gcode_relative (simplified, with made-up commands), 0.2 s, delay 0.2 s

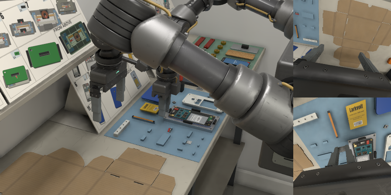R 504 -156 54, 1 0 -100, -2 -100 0, 21. L 538 146 215, 0 0 -100, 0 100 0, 110. Base. Camera 17 1048 823, 36 -79 -49, -90 -43 4

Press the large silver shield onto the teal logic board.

T1 G91 G1 X-5.1 Y-10.1 Z-10.5 A0.1 B-0.1 C0.8 S0.5
